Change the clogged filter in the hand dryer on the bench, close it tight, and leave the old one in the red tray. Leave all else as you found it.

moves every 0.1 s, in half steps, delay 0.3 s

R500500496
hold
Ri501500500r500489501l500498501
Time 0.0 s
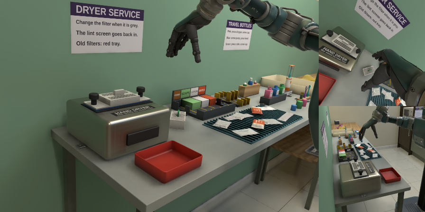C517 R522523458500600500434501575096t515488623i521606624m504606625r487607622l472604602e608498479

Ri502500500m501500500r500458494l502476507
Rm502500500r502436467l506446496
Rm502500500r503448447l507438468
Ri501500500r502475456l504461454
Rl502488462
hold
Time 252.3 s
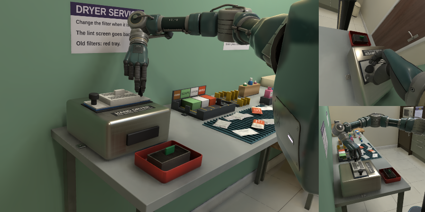C517 R490552470499600500521500402037t515520624i524573625m506573626r490539564l479539558e553497460

R506500498500378498500e461464483
R506500498500378498500
R506500500498376498500e506482498
R504500500498376500500
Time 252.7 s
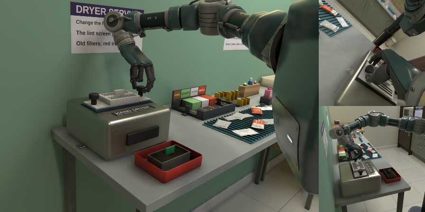C517 R491553470500600500587500451037t515520624i524572625m506573626r490540566l479539560e542491456

R502500500500378500500e539488507
R502500498500378500500
R502500498500378500500e573524519
R502500498498378498500e592554524
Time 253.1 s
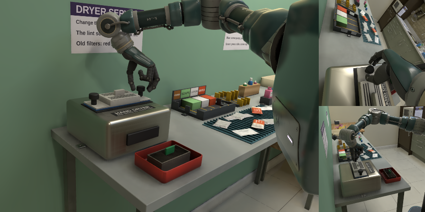C517 R491553471500600500594500534037t515520624i524572625m506573626r490540566l479539560e547488457

R500500500500380500500e599570520
R500500500500380500500
R500498498500378500500
R500498498500378498500
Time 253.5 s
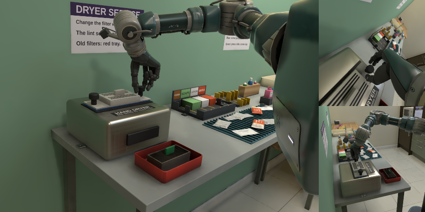C517 R491554471500600500526500597037t515520624i524572625m506573626r490540566l479539560e563496461

R500498498500380500500
R500500498500382500500e591550478
R500500498500388500500
R500500500500396498500
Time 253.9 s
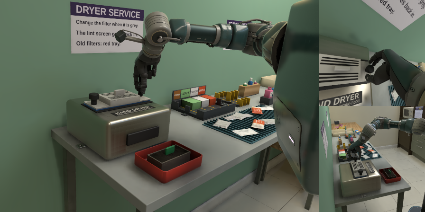C517 R491554471501600500445501583037t515520624i524572625m506573626r490540566l479539560e585511460

R498496498498414500500
R498498498498452502500
R500498498498484502500
hold
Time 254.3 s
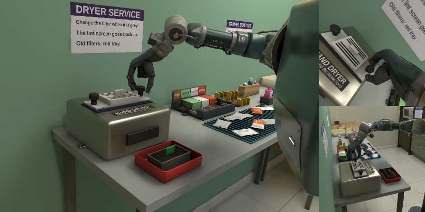C517 R491554471500600501405500532037t515520624i524572625m506573626r490540566l479539560e595515456

R502498498500500500500
Rt500502500i500498500m501498500
Rt500506500i500495500m501494500
Ri500495500
Rt500505500i500495500m500494500
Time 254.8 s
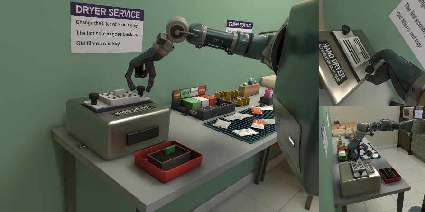C517 R491554471500600500404500529037t515521624i524572625m506573626r490540566l479539560e596515456

Rt500505500i500495500m500494500
Rt500499500i500495500m500494500
Rt500499500i500495500m500494500
Rt500504499i500498500m499498499
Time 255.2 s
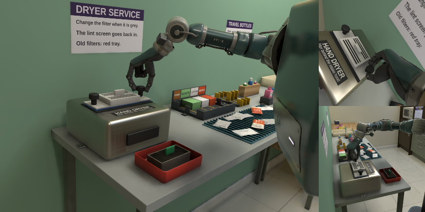C517 R491554471500600500404500530025t515526625i524566625m507565626r490540566l479539560e596515456

Rt501514497i499496499m499496498r500501498l500500498
Rt502522494i498494497m499493496r500500497
R502500498500502500500t502523493i498492497m500491496l501500497
R500500498500530500500i499490497m500490496r500500497
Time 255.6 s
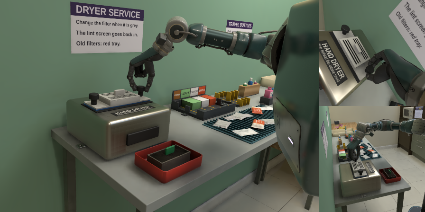C517 R490554471500600500404500530022t515526625i524563626m506563626r490540566l479539559e596515456

R502500498500568500500r500500497l501501498
R502500498502594502500r500500497l500500498
R502500498502606502500r500500497l500500498
R502500498500614502500
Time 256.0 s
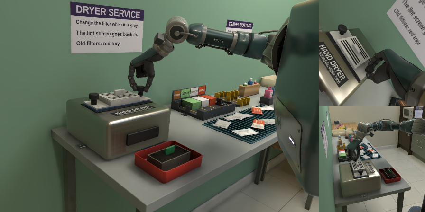C517 R491554471500600500413501549020t515528624i524564625m506563625r490540562l479540556e595514457

R502500498500620502500r500500497l500501498
R502500498502624502500e391456513
R502500498502624500500
R502498498500622500500t503521494r500501498l500501498e388458499
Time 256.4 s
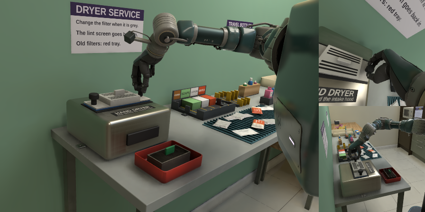C517 R491554471500600499471501596020t515528624i525563625m506563625r491540559l479540554e581508460

R502500498500618500500
R502500498500616500500e413460488
R502500496500616498500t505521494r499502499e419448481
R502498498500620498500e426444477
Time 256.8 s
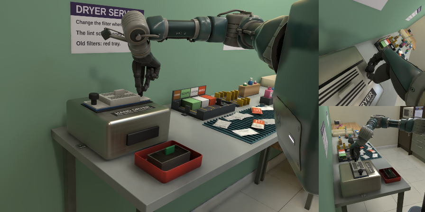C517 R491554470500600500552500585020t514528624i525563625m506563625r491540557l478541552e560500461

R502500498500624500500e438460478
R502498498500626502500e453480483
R502498498500624502500
R502500498500624502500
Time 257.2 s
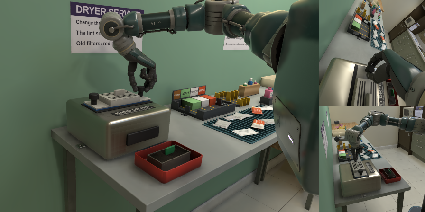C517 R491554470501600500598499520020t514528624i525563625m506563625r490542556l478541551e545491457

R502500498502624502500i497490497r500501500e508514505
R502498500502624502500
R500498500500624502500
R500500500500626504500
